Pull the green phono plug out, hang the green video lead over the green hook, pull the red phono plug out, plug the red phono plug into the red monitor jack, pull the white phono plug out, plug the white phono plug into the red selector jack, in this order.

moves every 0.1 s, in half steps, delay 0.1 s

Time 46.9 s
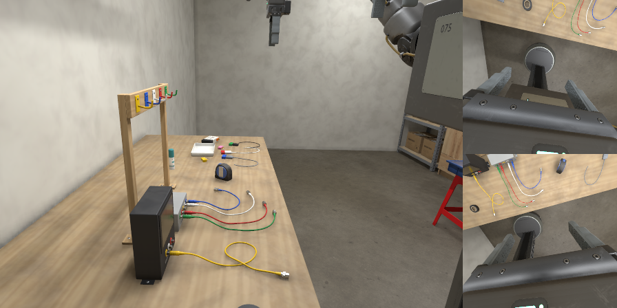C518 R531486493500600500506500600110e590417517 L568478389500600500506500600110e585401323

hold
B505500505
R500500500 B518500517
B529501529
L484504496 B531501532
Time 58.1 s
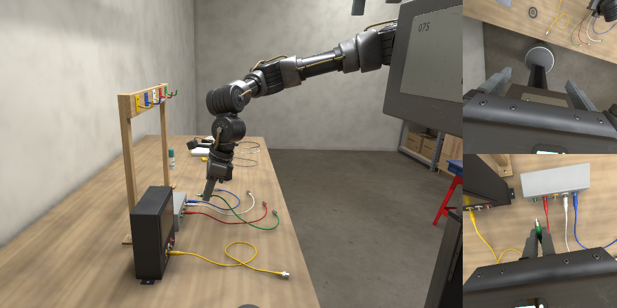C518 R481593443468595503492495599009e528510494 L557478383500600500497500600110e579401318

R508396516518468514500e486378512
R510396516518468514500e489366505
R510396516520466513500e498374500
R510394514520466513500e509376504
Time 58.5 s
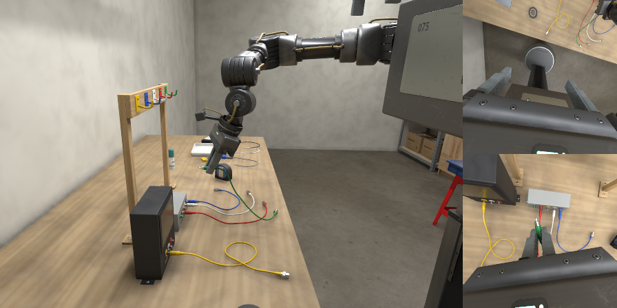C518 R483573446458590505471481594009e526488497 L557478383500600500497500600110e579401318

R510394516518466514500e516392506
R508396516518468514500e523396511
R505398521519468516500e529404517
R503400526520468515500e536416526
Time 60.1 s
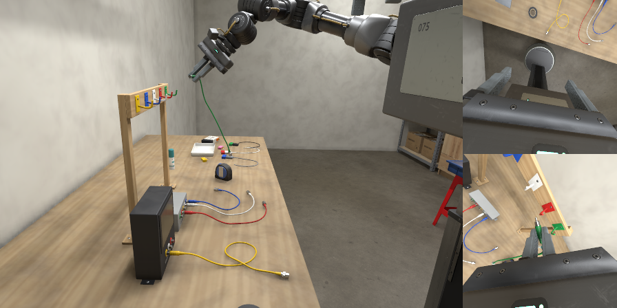C518 R466512493427568502436429530009e558457536 L557478383500600500497500600110e579401318

R469478556510490506500
R479484538508494506500e513500509
R488492519
R496496507502498501500
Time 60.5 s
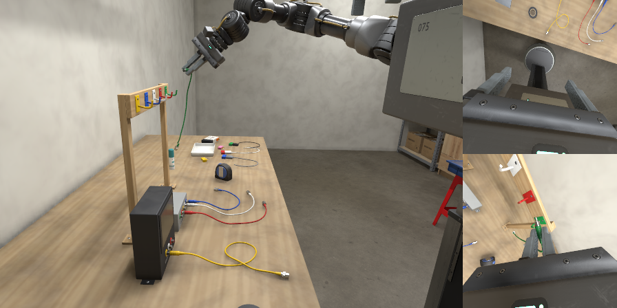C518 R459508505424565502437425520009e562459540 L557478383500600500497500600110e579401318

hold
hold
hold
hold
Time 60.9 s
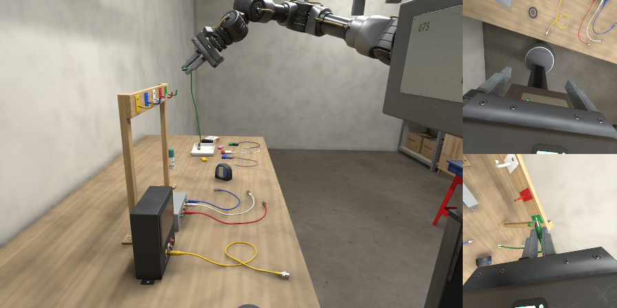C518 R459507506424564502437425519009e562459540 L557478383500600500497500600110e579401318

R500498498
R499498496
hold
hold
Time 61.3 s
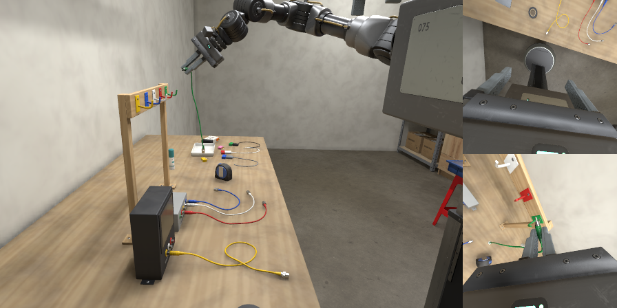C518 R458507506424564502437425519009e562459540 L557478383500600500497500600110e579401318

hold
hold
hold
hold
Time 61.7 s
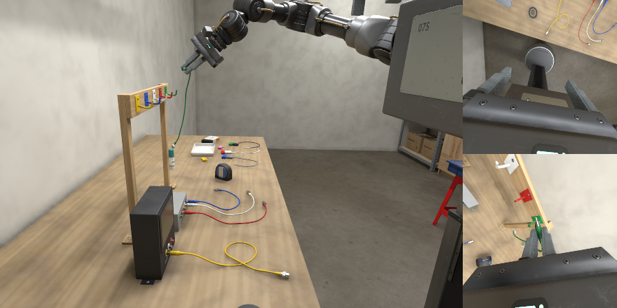C518 R458507506424564502437425519009e562459540 L557478383500600500497500600110e579401318

hold
hold
hold
hold
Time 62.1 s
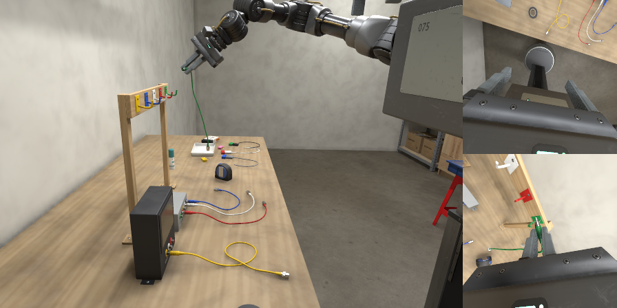C518 R458507506424564502437425519009e562459540 L557478383500600500497500600110e579401318

hold
hold
hold
hold
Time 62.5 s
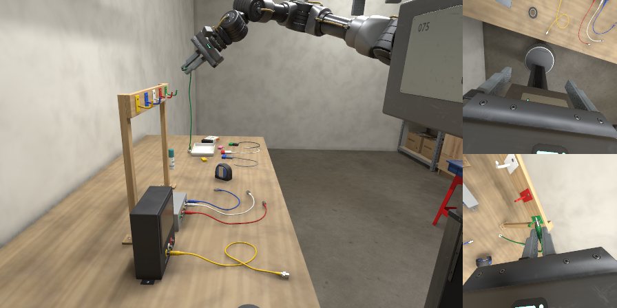C518 R458507506424564502437425519009e562459540 L557478383500600500497500600110e579401318

hold
hold
hold
hold
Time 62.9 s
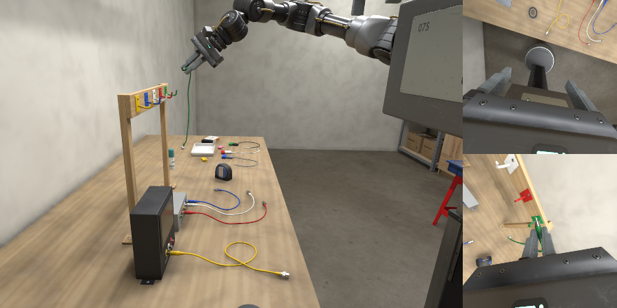C518 R458507506424564502437425519009e562459540 L557478383500600500497500600110e579401318

hold
hold
R482502501502498500500
R459504500504496501500
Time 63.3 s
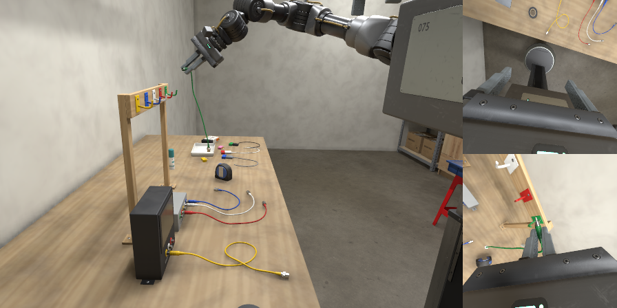C518 R458507506424564502437425519009e562459540 L557478383500600500497500600110e579401318

R440504501506494500500
R432504499508494500500
R432506491510492499500
R439506481513490501500
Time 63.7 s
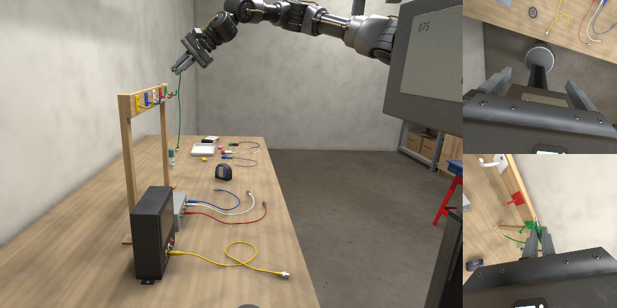C518 R448508506424565501436424514009e555459535 L557478383500600500497500600110e579401318

R463506460513490501500
R486506439515490500500e472488464
R502506429515488500500e477484467
R513508429515488500500e483486473
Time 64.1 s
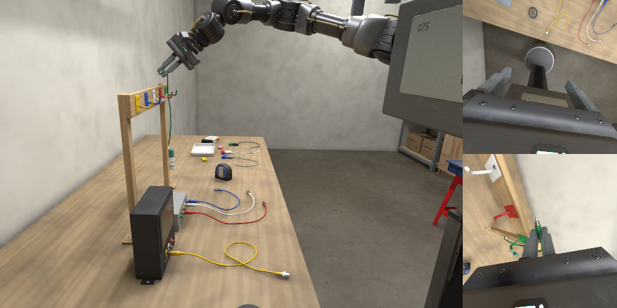C518 R439510499424565502435424503009e547459526 L557478383500600500497500600110e579401318

R534518446515488500500e499492494
R557526465516486500500
R575534485516486498500
R578538497516486498500
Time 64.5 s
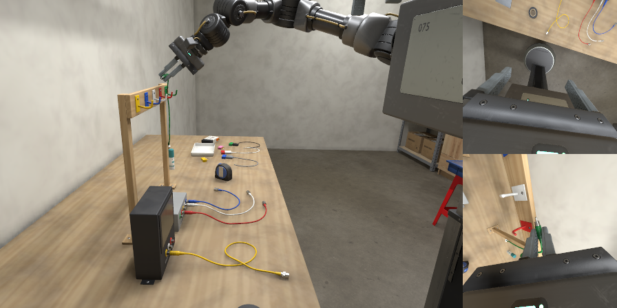C518 R445513488423564502436424489009e547457525 L557478382500600500497500600110e579401318

R564554506514486498500
R544572511516486500500
R520588515516486500500e505538519
R503594520516486498500
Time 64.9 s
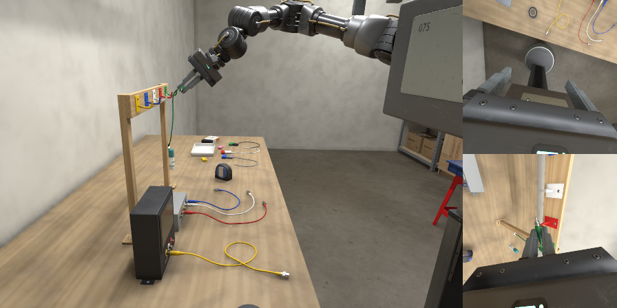C518 R458523488423564502437426475009e551461532 L558478383500600500497500600110e579401318

R491594521514488498500
R485594520513488501500
R478590520513490501500e488564501
R472588522511490501500e483566496
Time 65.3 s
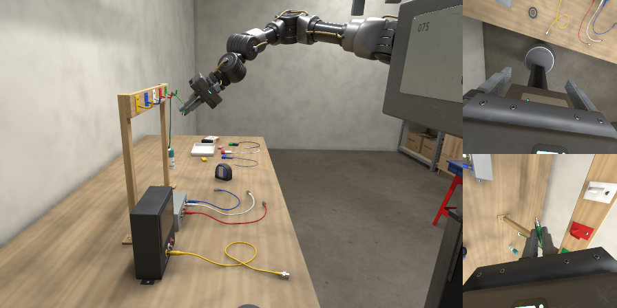C518 R457542492424565502440430462009e550470533 L557478383500600500497500600110e579401318

R466588519511490501500
R465586517510490499500
R472570513508492500500
R480550511506494500500
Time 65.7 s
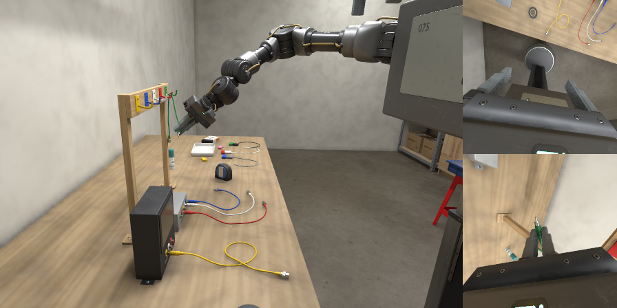C518 R451560496424565502442434452009e546482531 L557478383500600500497500600110e579401318

R489526505504496501500
hold
hold
hold
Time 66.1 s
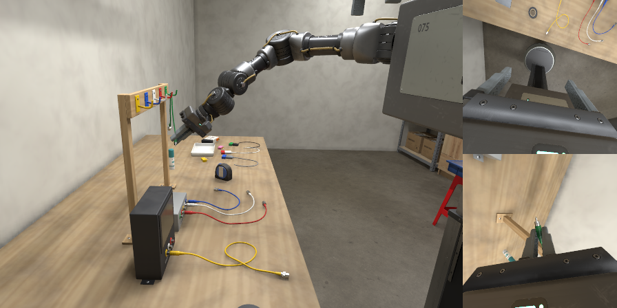C518 R448567498424564502444435448009e544486529 L557478383500600500497500600110e579401318

R500500500
hold
hold
hold
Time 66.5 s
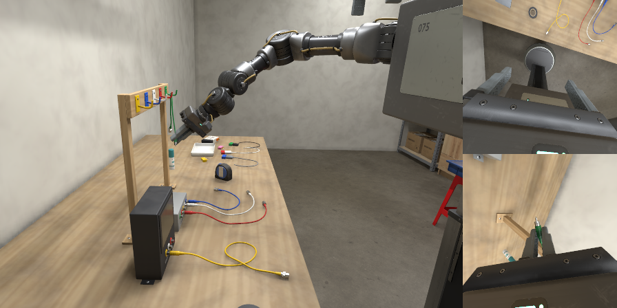C518 R448566498424564502444435448009e544486529 L557478383500600500497500600110e579401318

hold
hold
hold
hold
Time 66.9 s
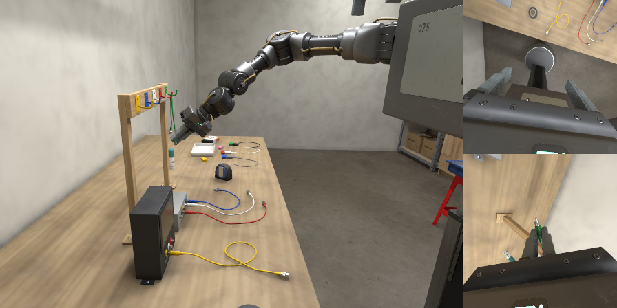C518 R448566498423564502444435448009e544486529 L557478383500600500497500600110e579401318

hold
hold
hold
hold
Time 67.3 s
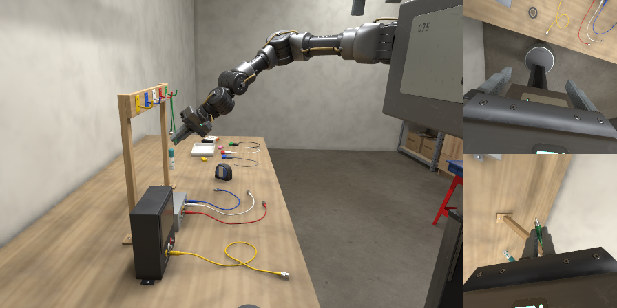C518 R448566498424564502444435448009e544486529 L557478383500600500497500600110e579401318

hold
hold
hold
hold
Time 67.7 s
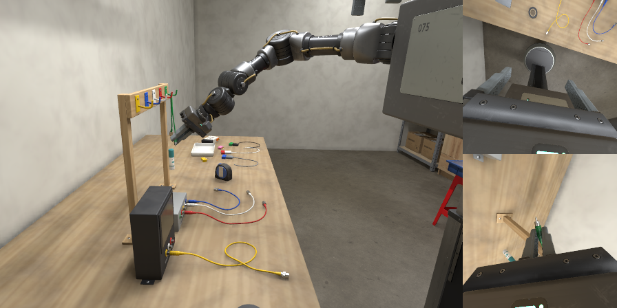C518 R448566498424564502444435448009e544486529 L557478383500600500497500600110e579401318

hold
hold
hold
hold
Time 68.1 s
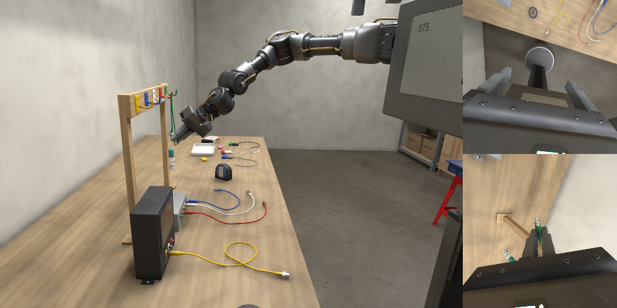C518 R448566498424564502444435448009e544486529 L557478383500600500497500600110e579401318

hold
hold
hold
hold
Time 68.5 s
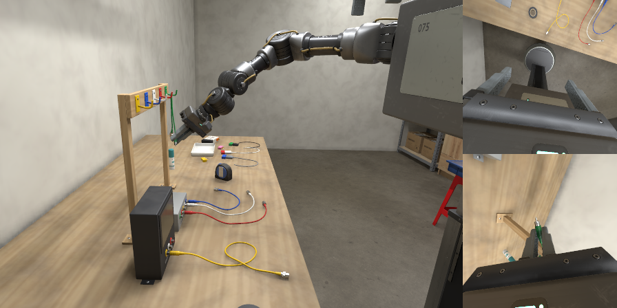C518 R448566498424564502444435448009e544486529 L557478383500600500497500600110e579401318

hold
hold
hold
hold
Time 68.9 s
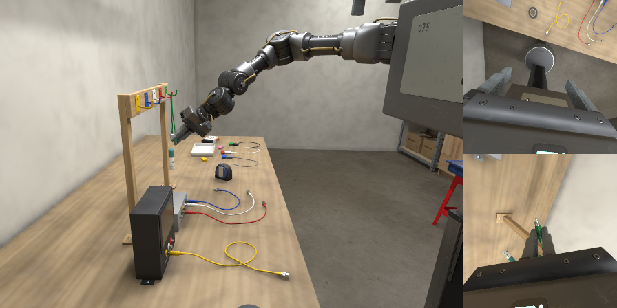C518 R448566498424564502444435448009e544486529 L557478383500600500497500600110e579401318

hold
hold
hold
hold
hold
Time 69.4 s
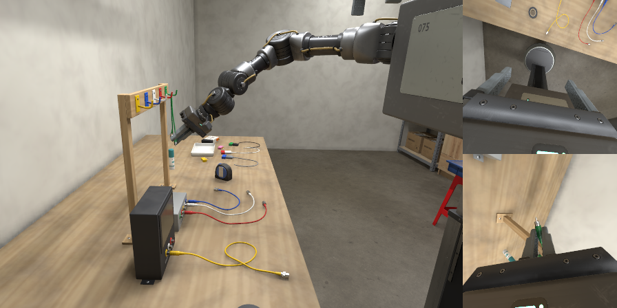C518 R448566498424564502444435448009e544486529 L557478383500600500497500600110e579401318

R500500500500500500521
hold
hold
hold
hold
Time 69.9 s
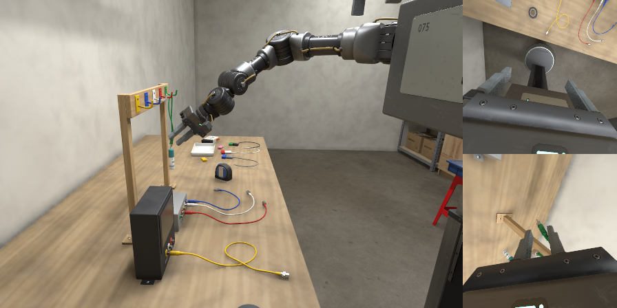C518 R448567498424564502444435448030e544486529 L557478383500600500497500600110e579401318

hold
R508492500496504499483
R523480500491514498500
R536474497484524496500
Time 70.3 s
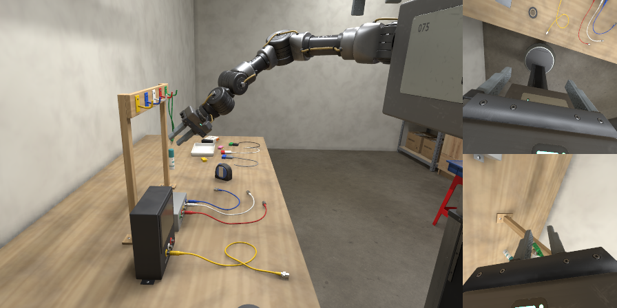C518 R449566498424565502443435449030e545486529 L557478383500600500497500600110e579401318

R541478491480530495500
R539488482478532495500
R531500476478532493500
R523514467478534493500
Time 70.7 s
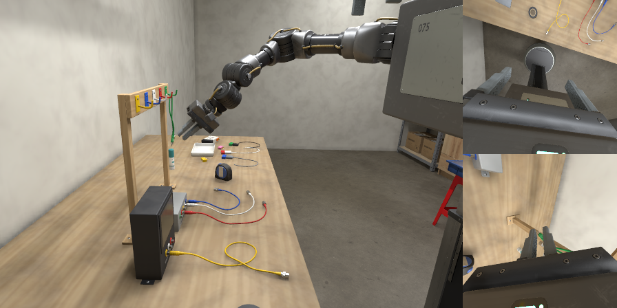C518 R456562496426567508434431469013e547484532 L557478383500600500497500600110e579401318

R515522463478534493500
R514530459476534494500
R515530461476534494500
R517530461478534493500
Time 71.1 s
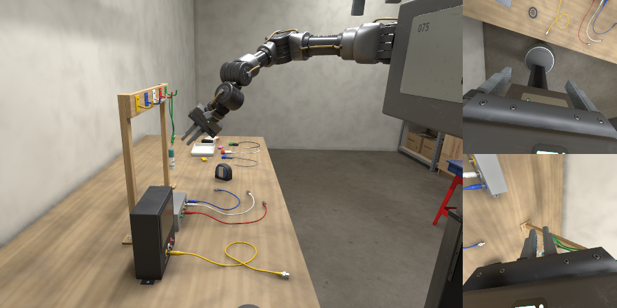C518 R460566489431572513427431497013e542487526 L557478383500600500497500600110e579401318

R514528459478534495500
R514530459478534493500
R514530459478534493500
R514528459478534493500
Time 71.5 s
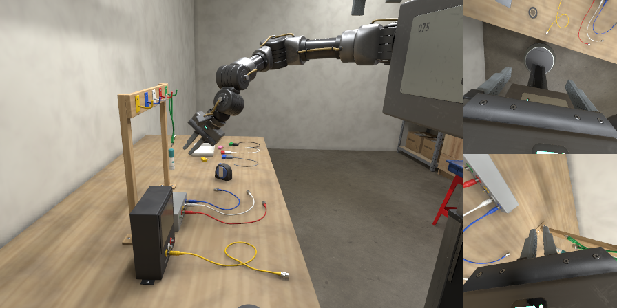C518 R463572482438577516427436525013e537491519 L557478383500600500497500600110e579401318

R514530457476534496500
R516530457476534496500
R516530459478534493500e482522461
R514528459478534493500e482516463
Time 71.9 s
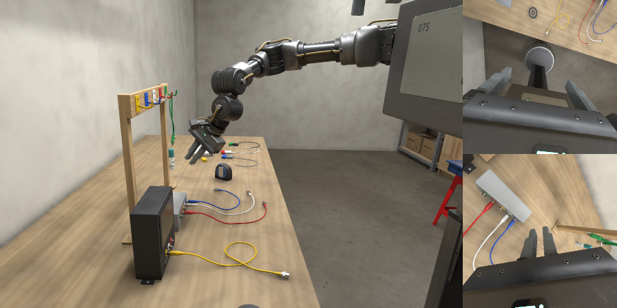C518 R466578473445582517434445551013e533497511 L557478383500600500497500600110e579401318

R514530457478534493500
R516528457478532495500
R516528457476532496500
R516530457476534494500
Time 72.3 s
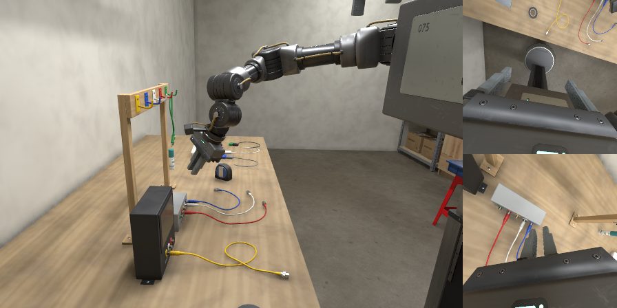C518 R469584465452586516446457573013e530501504 L557478382500600500497500600110e579401318

R514530457476534494500
R514528457478534495500
R514528459478534495500
R512530460476532494500
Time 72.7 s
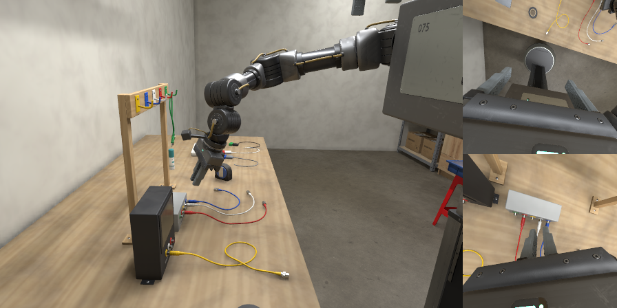C518 R471590456458590512464472589013e529507499 L557478383500600500497500600110e579401318

R510530466476532494500
R506530476476532496500
R502534483478534495500
R496538493480530495500
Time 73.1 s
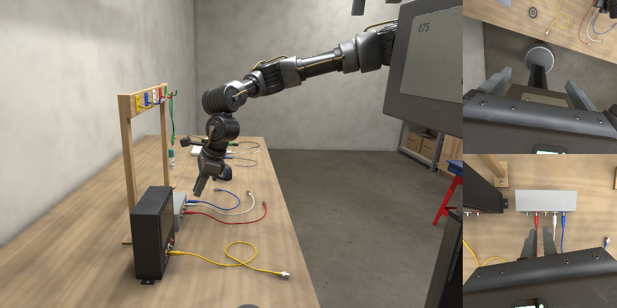C518 R473596449464593506485488598013e529513495 L557478382500600500497500600110e579401318

R491542496484522496500
R489536499489514499500e505516495
R491526498494508500500
R496514499
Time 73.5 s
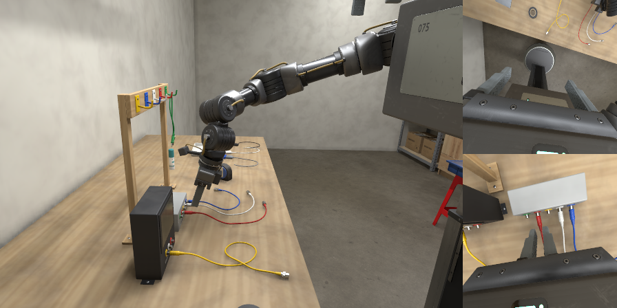C518 R472603448467595501501499600013e530518494 L557478383500600500497500600110e579401318

R498508500
R500504500
R500502500
R500502500
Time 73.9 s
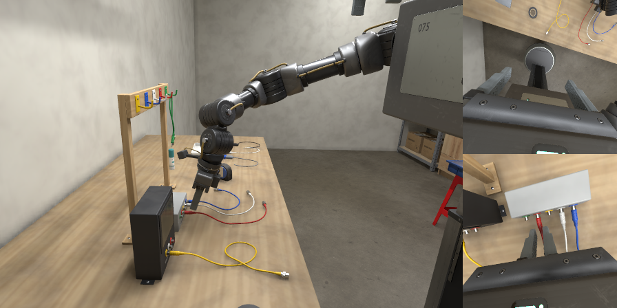C518 R471606448467595501503500600013e530519493 L557478382500600500497500600110e579401318

hold
hold
hold
R494508501
R488518503
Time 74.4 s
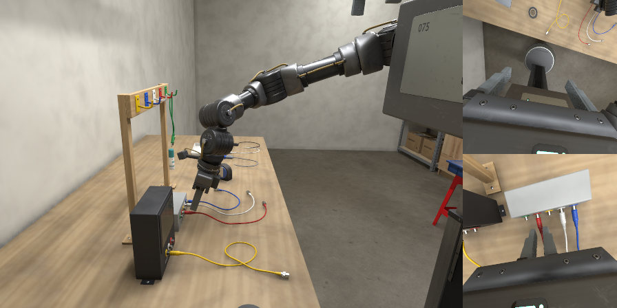C518 R471606448467595501503500600013e530519493 L557478383500600500497500600110e579401318

R486524502
R488524501
R492522500
R494520500
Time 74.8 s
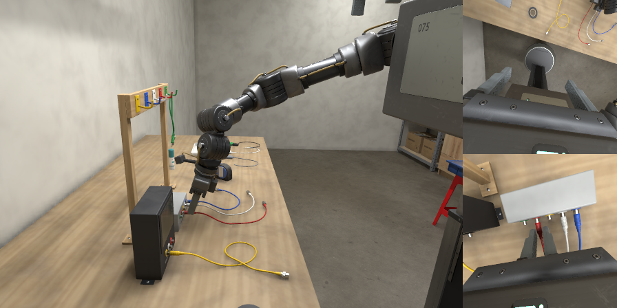C518 R469610449468595501503500600013e530521490 L557478383500600500497500600110e579401318

hold
R498504500
R500500500
R500500500500500500487
hold
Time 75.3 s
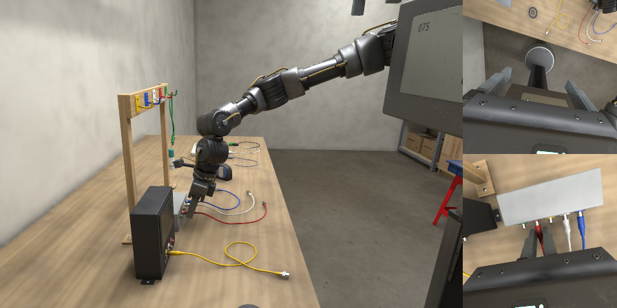C518 R468613449467595501503500600013e531522489 L557478383500600500497500600110e579401318

hold
hold
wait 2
R508500500
R516500500
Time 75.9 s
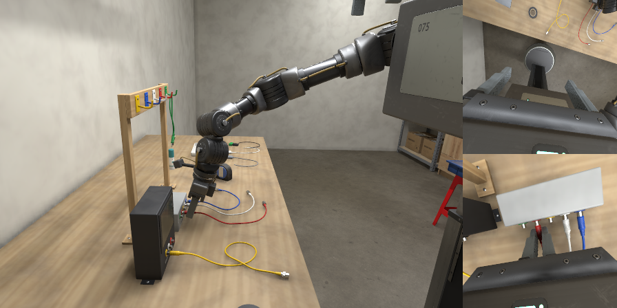C518 R468613449468595501503500600009e531522489 L557478383500600500497500600110e579401318

R525500500
R532500498
R543498497
R547498498
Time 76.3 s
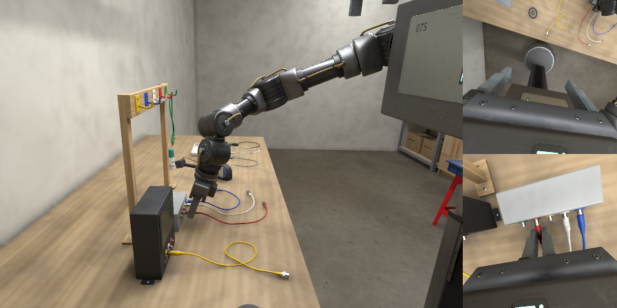C518 R469613449466594501503500600009e531523491 L556478383500600500497500600110e579401318

R525500500
R508504500
hold
hold
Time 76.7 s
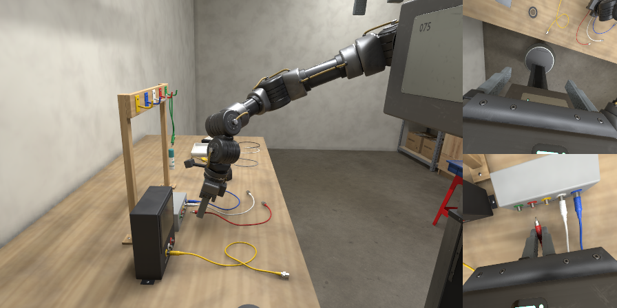C518 R476613449467594501503500600009e533524494 L558478383500600500497500600110e579401318

hold
hold
hold
R500498502
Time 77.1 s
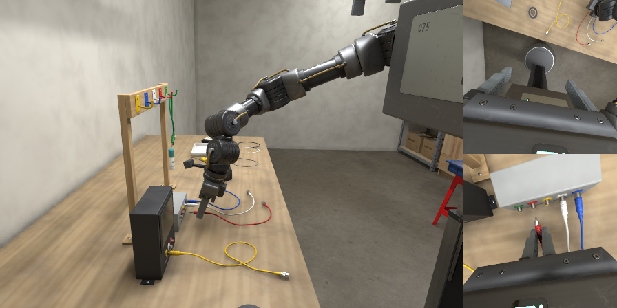C518 R476613449467595501503500600009e533524494 L557478382500600500497500600110e579401318

hold
hold
hold
hold
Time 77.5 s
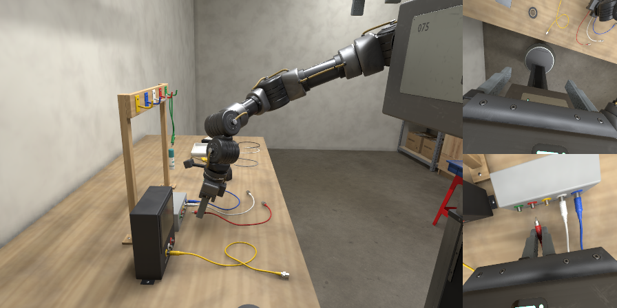C518 R476613449468595501503500600009e533524494 L557478383500600500497500600110e579401318

R501500481
R500500459
R499500430e483500440
R496498414
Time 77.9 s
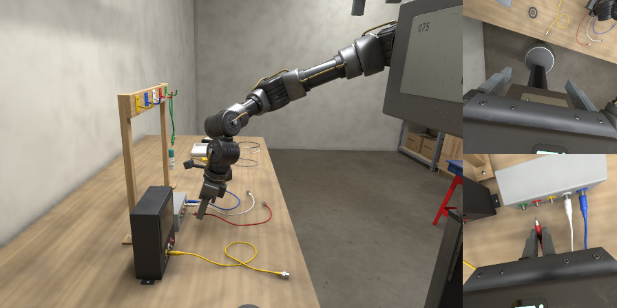C518 R476613445468595500503501600009e532524492 L557478383500600500497500600110e579401318

R497498402502498500500
R497500400501498498500
R497500402
R497498410
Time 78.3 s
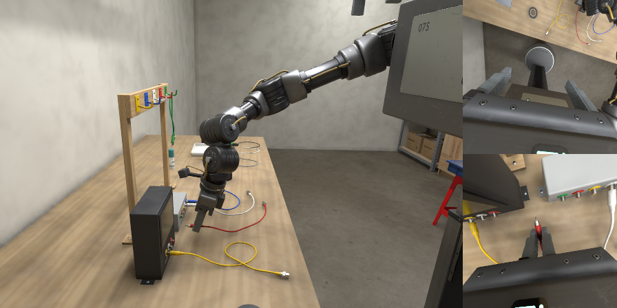C518 R475613427468595501502500600009e529525475 L557478382500600500497500600110e579401318

R497498431
R494498454
R492500477
R491500490
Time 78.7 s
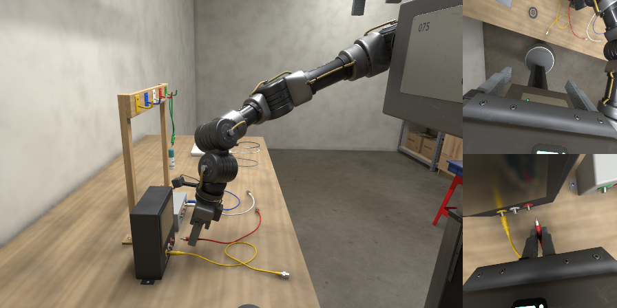C518 R474612413469595501502500600009e529525460 L557478382500600500497500600110e579401318

R491500498
hold
R496498499
hold
